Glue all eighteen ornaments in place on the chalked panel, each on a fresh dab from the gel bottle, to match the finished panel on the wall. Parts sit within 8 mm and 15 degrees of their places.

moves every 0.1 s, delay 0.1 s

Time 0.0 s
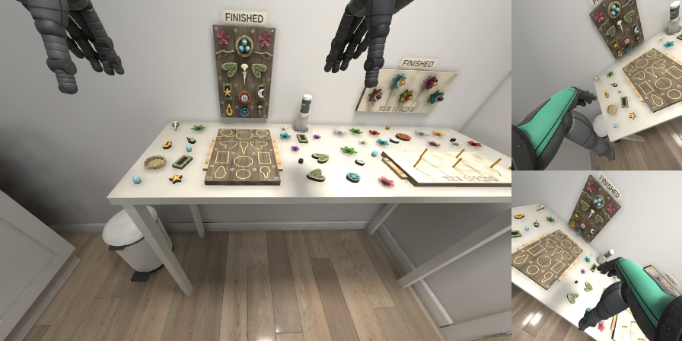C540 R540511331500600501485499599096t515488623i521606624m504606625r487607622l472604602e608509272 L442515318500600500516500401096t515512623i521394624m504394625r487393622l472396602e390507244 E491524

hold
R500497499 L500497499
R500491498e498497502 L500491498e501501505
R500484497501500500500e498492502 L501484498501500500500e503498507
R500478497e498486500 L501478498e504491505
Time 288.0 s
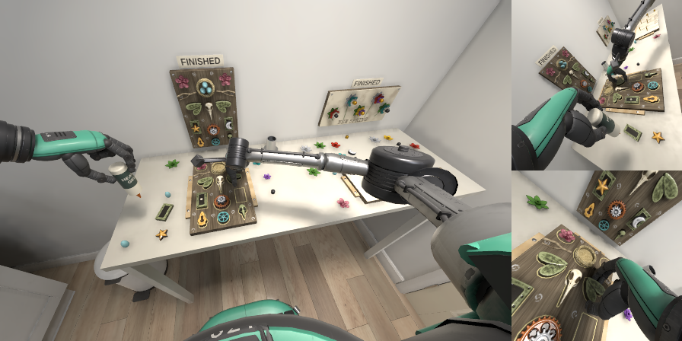C547 R482617354501600500482500598042t515518624i524575625m506575625r490541562l479540556e570561307 L422574316512598514438518424028t515474624i524432626m506431625r490457556l478458551e374540213 E488542

hold
hold
hold
R500499500
hold
R500498500
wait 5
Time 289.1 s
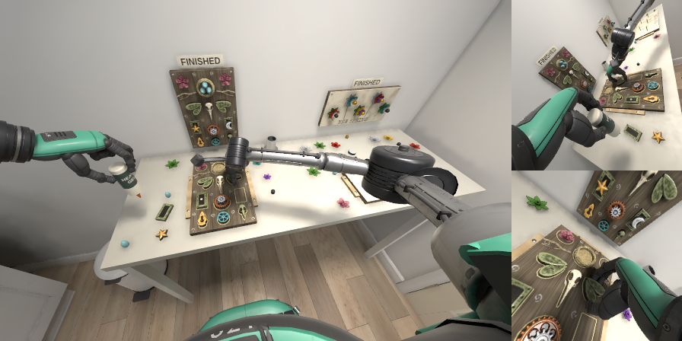C547 R482616354501600500482500598042t515518624i524575626m506575625r490541561l478540555e570561307 L422574316512598514438518424028t515474624i524432626m506431625r490457556l478458551e374540213 E488542

hold
Rt500503500i500499500m500499500
Rt501500500i500501500m500501500
Rt500499500
Rt500498500i500502500m500502500
Rt500498500i500502500m500503500
Rt500497500i500503500m500503500
Ri500503500r500500502l500500502
Ri500502500
Rr500500502
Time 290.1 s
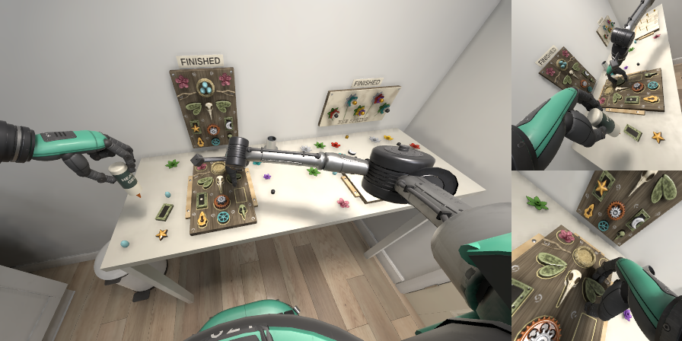C547 R482616354500600500482500598049t515515624i524579626m506579625r490541561l478540556e570561307 L422574316512598514438518424028t515474624i524432626m506431625r490457556l478458551e374540213 E488542

Rr500500502l500500502 Lt502491499i499504499
Rr500500502
Rr500500502
Rl501500501
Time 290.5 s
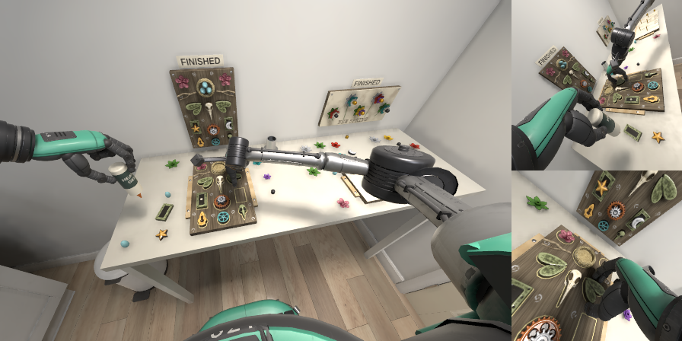C547 R482616354501600500482500598050t515514624i524580626m506579625r490541564l478540558e570561307 L422574316512598514438518424028t516475624i524432625m506432625r490457556l478458551e374540213 E488542

R500498500r500499501
R500494500l501499501
R501489500
R502485500
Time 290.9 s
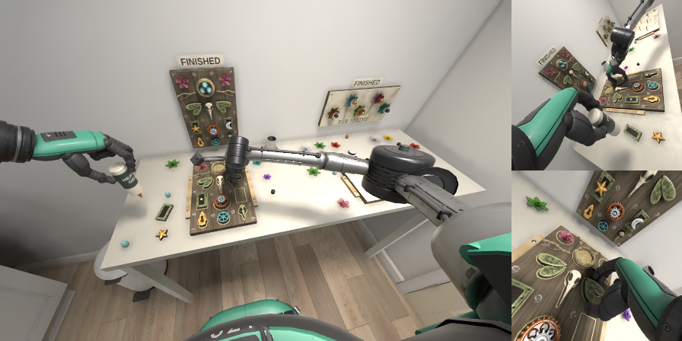C547 R482614354500600500482500598050t515514624i524580626m506579625r490540566l479539560e570560307 L422574316512598514438518424028t516475625i524432625m506432625r490457556l478458551e374540213 E488542

R503488500500498500500t500499500m500501500 Lt500491498
R503496501500497500500
R502502501
hold
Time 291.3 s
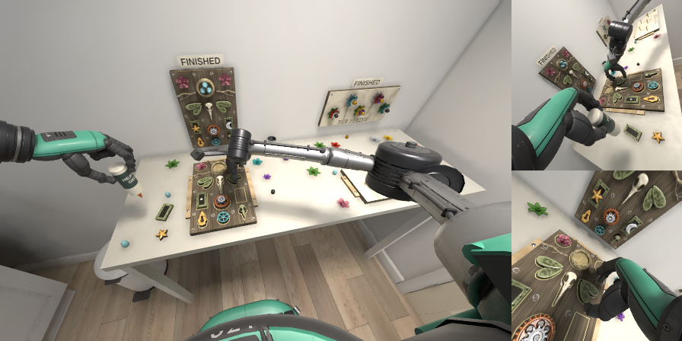C547 R483611354500600500479500598051t515514624i524580626m506580625r490540566l479539560e571559307 L422574316512598514438518424028t516475625i524432625m506432625r490457556l478458551e374540213 E488542

hold
R500500500
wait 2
R499500500 Lt499491498
R498502500500502500500
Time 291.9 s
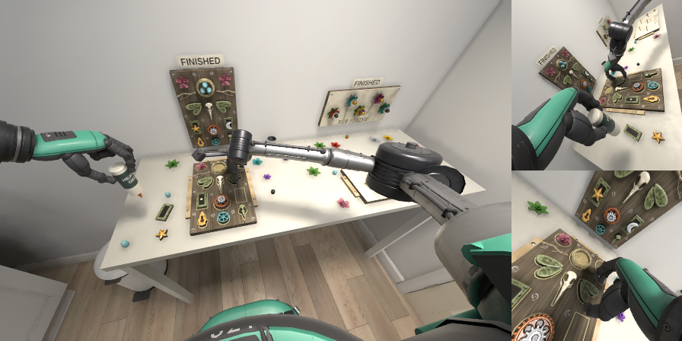C547 R483612354500600500479500598051t515513624i524580626m506580625r490540566l479539560e572559307 L422574316512598514438518424028t516475625i524432625m506432625r490457556l478458551e374540213 E488542

R497503499500503500500e495499502
R498504499
R499505500
R500506500
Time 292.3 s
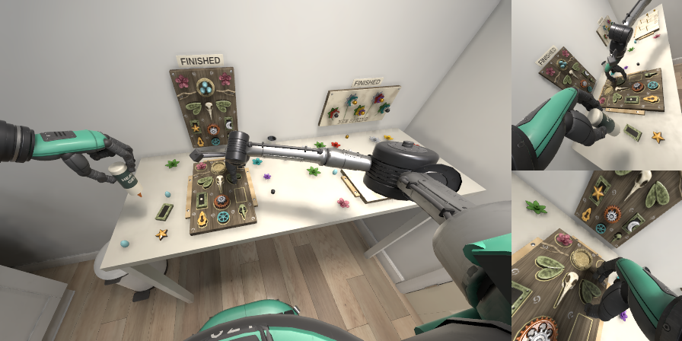C547 R482613354500600500482500598051t515513624i524580626m506580625r490540566l479539560e570559307 L422573316512598514438518424028t515474625i524432625m506432625r490457556l478458551e375540213 E488542

R500505499
R500505499
R500505500
R500505500
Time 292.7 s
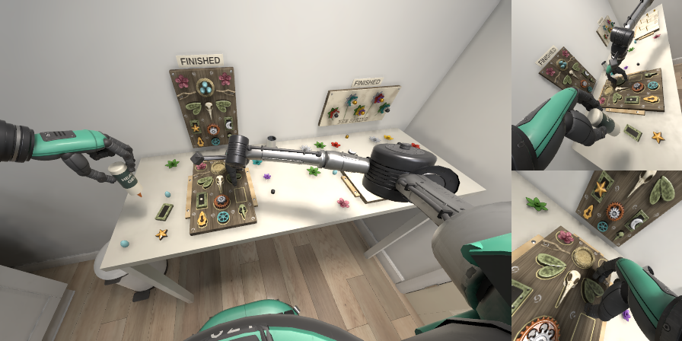C547 R482615354500600500482500598051t515513624i524580626m506580625r490540566l479539560e570560307 L422573316512598514438518424028t515474625i524432625m506432625r490457556l478458551e374540213 E488542

R500506500
R500500500i500501500
hold
hold
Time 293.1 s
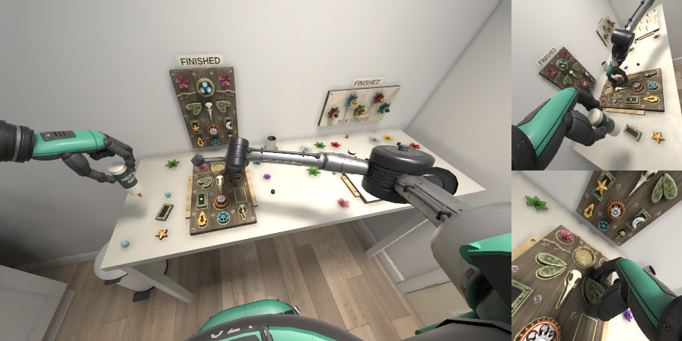C547 R482616354500600501482499598051t515513624i524580625m506580625r490540566l479539560e570561307 L422573316512598514438518424028t515474625i524432625m506432625r490457556l478458551e374540213 E488542

hold
Rm500501500
hold
Rt500501500i500499500
Rt500506500i500494500m500494500
Rt500512500i500488500m500488500
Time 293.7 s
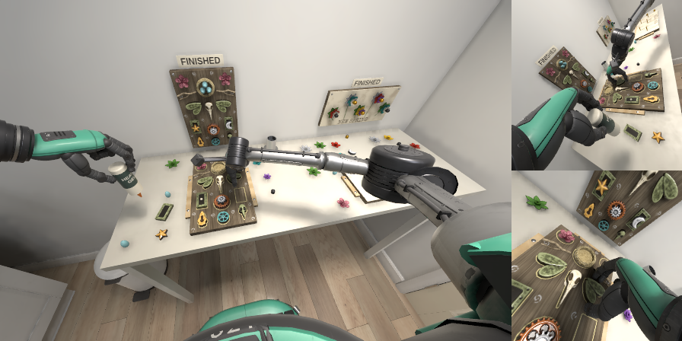C547 R482616354500600500482500598051t515514624i524580626m506580625r490540566l479539560e570561307 L422573316512598514438518424028t515474625i524432625m506432625r490457556l478458551e374540213 E488542

Rt500512500i500488500m500488500
R501500500t500503500i500501500m500502500l500500499
Rr500501498l500500498
Rr500500497l500500497
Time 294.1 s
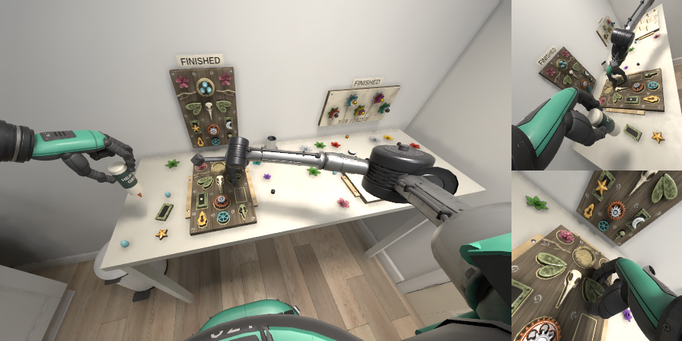C547 R482616354500600500482500598042t515517625i524574626m506574626r490540566l479539559e570561307 L422573316512598514438518424028t515474625i524432625m506432625r490457556l478458551e374540213 E488542

Rt500507499i499497499m500497499r500500497
Rr500500497l500501498
Rr500501498
Rl500501499
Rm500499500r500501499
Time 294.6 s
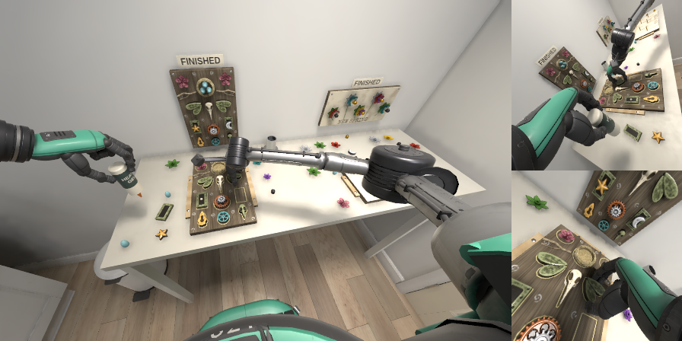C547 R482616354500600500482500598041t515517625i523574625m506574625r490541561l478540556e570561307 L422573316512598514438518424028t515474625i524432625m506432625r490457556l478458551e374540213 E488542

hold
Ri500498500
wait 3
R500499500
hold
R500498500
hold
R500498501
hold
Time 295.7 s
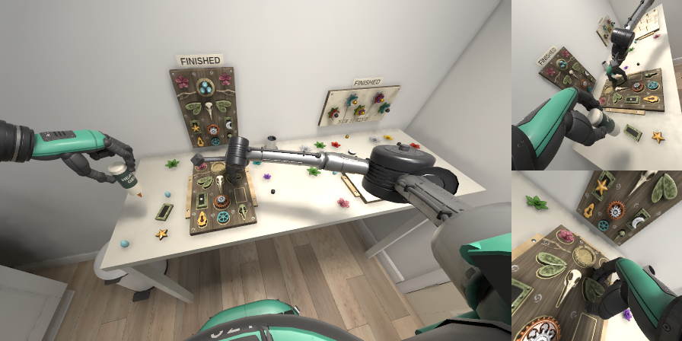C547 R482616354500600500482500598041t515518625i524574625m506575625r490541561l478540555e570560307 L422573316512598514438518424028t515474625i524432625m506432625r490457556l478458551e374540213 E488542

hold
Rm500498500
R500500500
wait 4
Rt501505499
R500501500
hold
hold
hold
R500499500
R500498500
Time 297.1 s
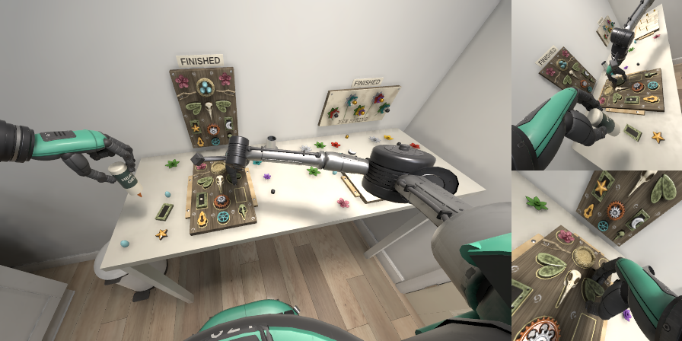C547 R482616354500600500482500598040t515518624i524574625m506574625r490541561l478540555e570560307 L422573316512598514438518424028t515474625i524432625m506432625r490457556l478458551e374540213 E488542

R500498500
R500498500
R500497500t500504500i500498500
Ri500498500
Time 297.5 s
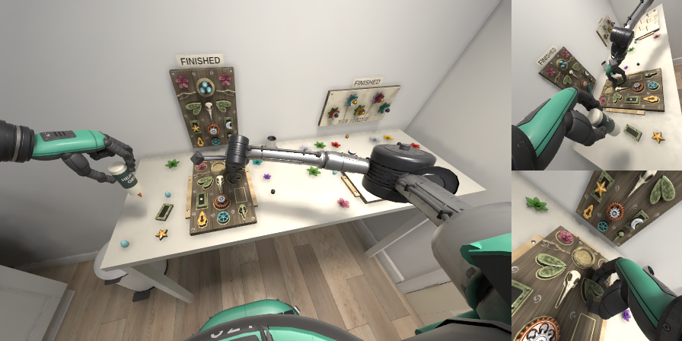C547 R482615354500600500482500598036t515522624i524573625m506573625r490541561l478540555e570560307 L422573316512598514438518424028t515474625i524432625m506432625r490457556l478458551e374540213 E488542

Ri500498500m500498500
Rt500502500i500498500l501500499
Rt500500501i500498500m500498500r500499505l501499504
Ri500499500 Lt501491498
Rt500502500i500499500r500500502l500500502
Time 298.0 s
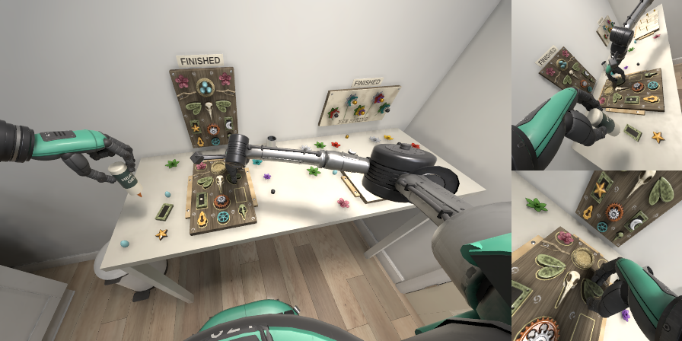C547 R482615354500600500482500598031t515525624i524570625m506571625r490541562l479540556e570560307 L422573316512598514438518424028t515474625i524432625m506432625r490457556l478458551e374540213 E488542

Rr500501498l500500498
Rt500504499i500497500m500497500r500500497
Rr500500497l500500498
hold
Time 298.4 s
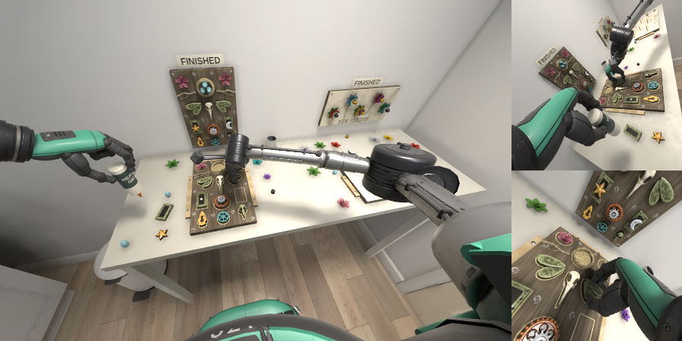C547 R482614354500600500482500598029t515526624i524570626m506570625r490541563l479539557e570560307 L422573316512598514438518424028t515474625i524432625m506432625r490457556l478458551e374540213 E488542

Rt500498500i500501500m500501500r499500500
Rt500492501i500507500m500506500r500500502l500500502
Rt500488501i500510500m500509500r500500502
Rt500490500r500500502
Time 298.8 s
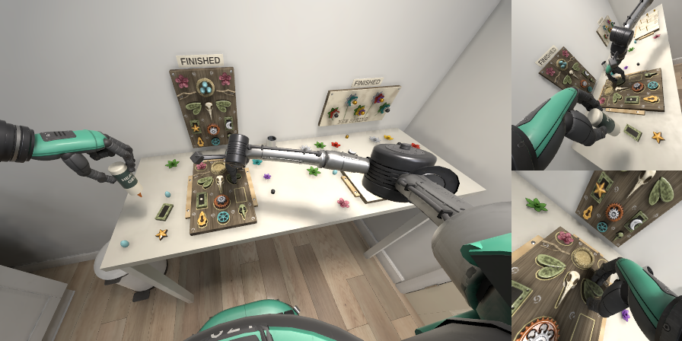C547 R482615354500600500482500598036t515522625i524573626m506573626r490541563l478539557e570560307 L422573316512598514438518424028t515474625i524432625m506432625r490457556l478458551e374540213 E488542

R500499500r500500502l500500502
Rr500500502
hold
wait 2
R500492499 L499493499
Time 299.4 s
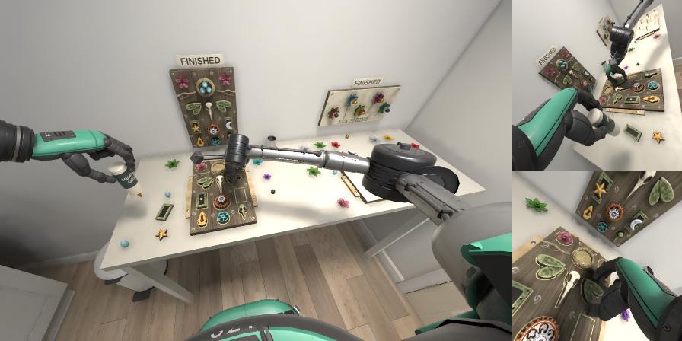C547 R482615354500600500482500598049t515515624i524579626m506579626r490541565l478539559e570560307 L422573316512598514438518424028t515474625i524432625m506432625r490457556l478458551e374540213 E488542

R497486496t500503500i500497500m500496500 L497485499
R487485485500497500500t500506500i500495500m500494500 L491476498
R475488473500493500500i500494500 L486472497
R467493465500491500500t500501500i500499500m500499500e481500503 L484480497
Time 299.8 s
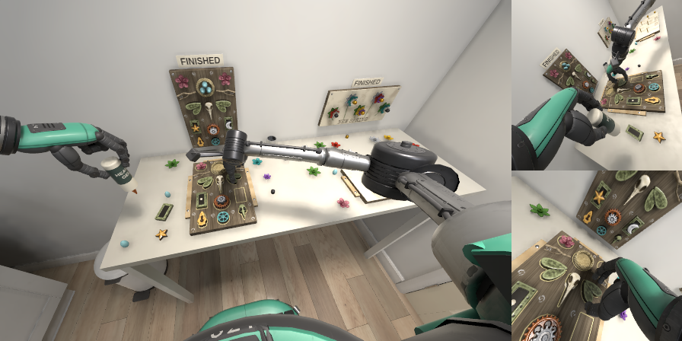C547 R480610351500600500480500598043t515517624i524577626m506575626r490541565l478539559e569559307 L420568316512598514438518424028t515474625i524432625m506432625r490457556l478458551e374539213 E488542

R464498461500491500500t500504499i500497499m500497499r500500499l501500499e477501503 L486491497
R463500460500490500500t500501500i500499500m500499500r500500501l501500500e475503501 L492497498
R463500460500490500500t500502500i500497500m500498500r500499500e473505500
R464500460499490500500t500500501i500500501m500501500r500500501e471504499 L500499500
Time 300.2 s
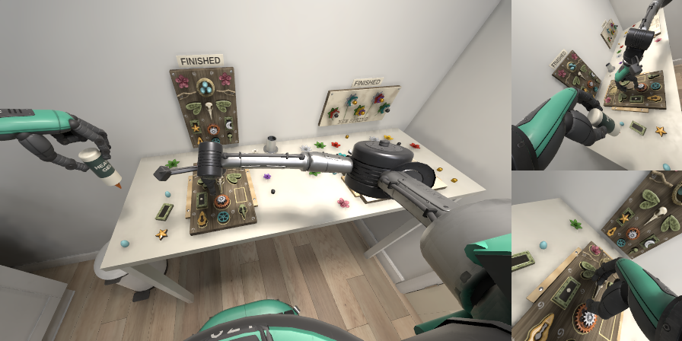C547 R465609335500600501466500594036t515521624i524573625m506572625r490541565l479539559e559560308 L414562315512598514438518424028t515474625i524432625m506432625r490457556l478458551e374537211 E488542

R464500460499490500500i500501500e470504498
R463501461500490501500i500501500e468504496
R464505461500491501500e468505493
R466509463500491501500e470506491
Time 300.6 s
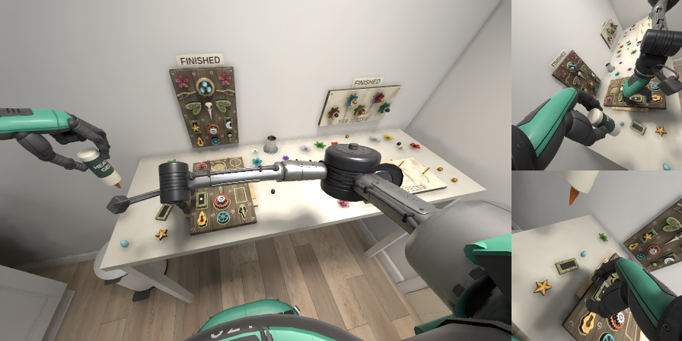C547 R448609317500600500453500588036t515521625i524573626m506573625r490540566l479539559e546561307 L414562315512598514438518424028t515474625i524432625m506432625r490457556l478458551e374537211 E488542

R470513467500491500500
R479514477500493500500
R488511487500496501500
R495505495
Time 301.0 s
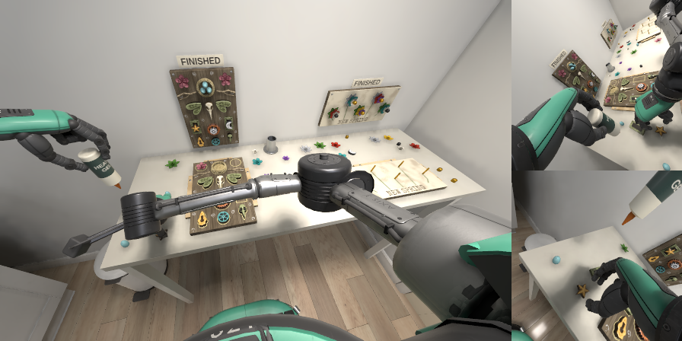C547 R436614303500600500442500581036t515521625i524573626m506573625r490540566l479539559e534564303 L414562315512598514438518424028t515474625i524432625m506432625r490457556l478458551e375537211 E488542

R500501498
R501500500
hold
hold
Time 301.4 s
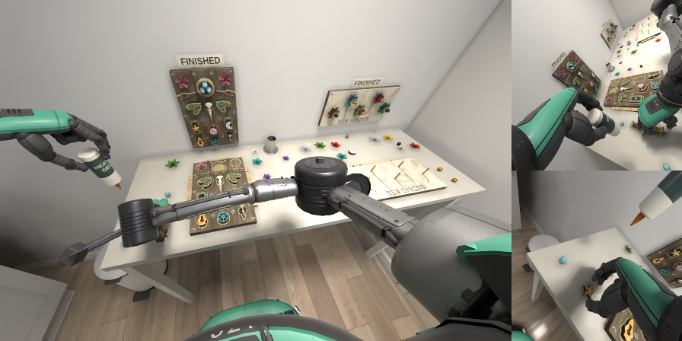C547 R434616302499600500441500581036t515521625i524573626m506573625r490540566l479539559e533565302 L414562315512598514438518424028t515474625i524432625m506432625r490457556l478458551e374537211 E488542

hold
R499501500
R497504501
R497509501
R499513500
